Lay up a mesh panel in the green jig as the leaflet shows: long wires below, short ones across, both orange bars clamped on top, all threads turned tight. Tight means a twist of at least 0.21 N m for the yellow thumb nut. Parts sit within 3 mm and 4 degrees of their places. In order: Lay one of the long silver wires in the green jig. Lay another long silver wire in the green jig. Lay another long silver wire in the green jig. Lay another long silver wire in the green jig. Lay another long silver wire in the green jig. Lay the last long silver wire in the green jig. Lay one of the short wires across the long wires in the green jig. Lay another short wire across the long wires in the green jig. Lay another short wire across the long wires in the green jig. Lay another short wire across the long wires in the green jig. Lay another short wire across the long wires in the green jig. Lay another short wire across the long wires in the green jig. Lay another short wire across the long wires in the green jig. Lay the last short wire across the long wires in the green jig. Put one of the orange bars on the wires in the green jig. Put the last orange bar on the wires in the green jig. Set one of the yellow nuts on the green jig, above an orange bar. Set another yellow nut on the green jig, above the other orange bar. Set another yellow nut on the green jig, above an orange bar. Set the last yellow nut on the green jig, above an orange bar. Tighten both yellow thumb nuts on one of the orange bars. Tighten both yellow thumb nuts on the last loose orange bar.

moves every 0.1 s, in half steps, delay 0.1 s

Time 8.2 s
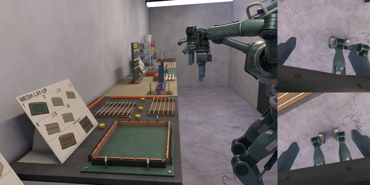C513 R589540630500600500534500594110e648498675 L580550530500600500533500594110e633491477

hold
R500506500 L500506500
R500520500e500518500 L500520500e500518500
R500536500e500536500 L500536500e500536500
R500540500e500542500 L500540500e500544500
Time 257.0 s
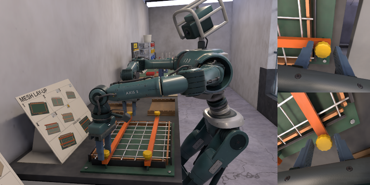C513 R484595538500600500408500539043e499535611 L468597427500600500467500406043e543533426

R500500500500502500460 L500500502500502500460
R500500500500500500460 L500500500500500500460
R500500500500500500460 L500500500500500500460
R500500498500500500467
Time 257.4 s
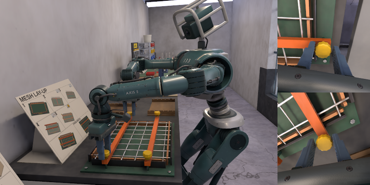C513 R484595538500600500408500540032e499535611 L468597428500600500467500406031e543533426

L499500498500500500500
hold
R502500499500508498500 L499500498500508500500
R502500499500546498500 L499500498500546500500e500492502
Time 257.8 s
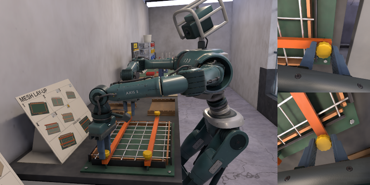C513 R484595538500600500409500542031e499535611 L468597428500600500465500406031e543533427

R502500499500586500500 L499500498500586500500
R502500499500606500500 L499500496500606502500
R502500499500610500500e500488498 L499500496500610502500
R502500499500612500500 L499500496498614501500
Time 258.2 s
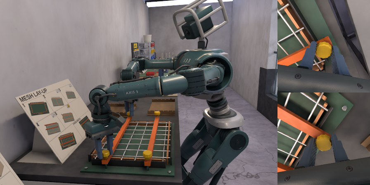C513 R484595538500600500459500591031e499534611 L468597428500600501412501453031e543533427

R502500499500610500500 L497500495498610501500
R502500499500612500500 L497500495498612501500e502500500
R502500499500614500500 L497500495500612502500
R502500499500612500500 L497500495499610504500
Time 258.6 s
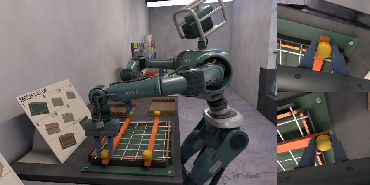C513 R484596538500600500538500592031e499533611 L468597428501600500405501532031e542533427

R502500499500612500500 L497500495499612504500e502498499
R503500497500610500500 L497500495499612504500
R500500498500612500500 L497500495499614504500
R500500498500612500500 L497500497500610502500
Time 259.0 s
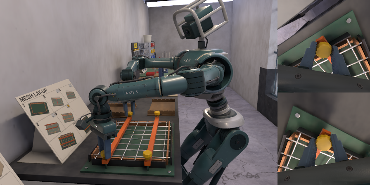C513 R484596538500600500594500535031e499532611 L468597428501600500459501591031e543534427

R500500498500612500500 L497500497500612502500e500500500
R500500498500610500500 L497500497500612502500
R500500498500610500500 L497500497500612502500
R500500498500612500500e501488496 L497500497500612502500e500498500
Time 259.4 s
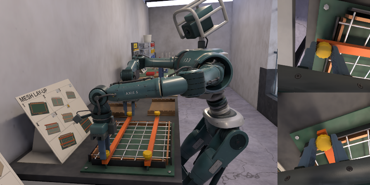C513 R484596538500600500589500455031e499531611 L468597428501600500539500592031e543534427

R500500498500612500500 L497500497500610502500
R500500498500612500500 L497500497501612502500
R500500498500610500500 L497500497501612502500
R500500498500610500500 L497500497500610502500e502496500
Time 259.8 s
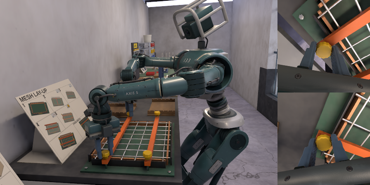C513 R484596538500600500526500404031e499529610 L468597428501600500594499533031e543535426

R500500498502608500500 L497500497500610502500
R500500498502610500500 L497500497500612502500
R500500498500612500500 L497500497499612504500
R500500498500610500500 L497500497499610504500
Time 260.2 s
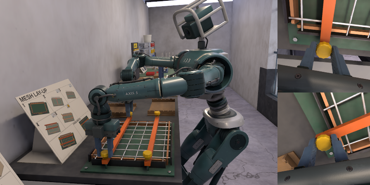C513 R484596538500600500447500415031e499528610 L468597428501600500589499454031e542535427

R500502498502610500500e502484492 L497500497500612502500e504498501
R500500498500610500500 L497500497500614502500
R500500498500602500500 L497500497501604502500
R500500498500564498500 L499500498501566502500
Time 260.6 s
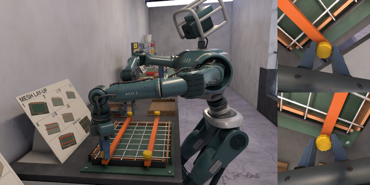C513 R484596538500600500402500478031e500525609 L468597428501600500529499404031e542535427

R500500498500524500500
hold
L499500498501502502500
hold
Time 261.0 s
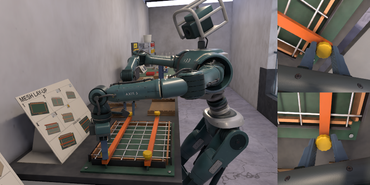C513 R484596538500600500401500489031e500524609 L468597428501600500519499402031e543535427

hold
R500500498500500500512 L499500498501500502512
hold
hold
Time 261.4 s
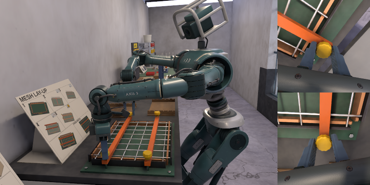C513 R484596537500600500401500489041e500524609 L468597427500600500518500402040e543535426

L498500500500500500500
R500500502500492500500 L500500500500492500500
R500500502500454498500 L500500500500454500500e502494500
R500500500500414498500 L500500500500414500500
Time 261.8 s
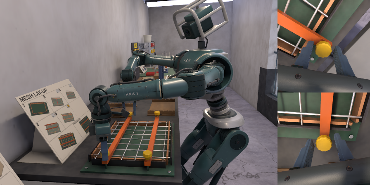C513 R484596537500600500403500474043e500525609 L468597427500600500532500405043e543535426

R500500500500394500500 L500498500500396498500
R500502500500390500500 L500500500502390499500
R500502500500390500500 L500500500502390500500e500494500
R500500500498390500500 L500500500500388500500
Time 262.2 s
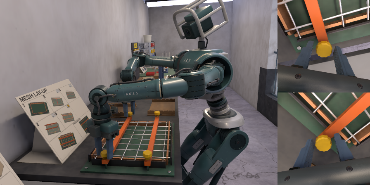C513 R484596537500600500451501413043e499528609 L468597427500600500590500457043e543535426

R500498500498390500500 L500500500500390500500
R500500500500388500500 L500500500500390498500
R500500500500390500500 L500500498500390498500e500494502
R500500500500390500500 L500500500500390500500
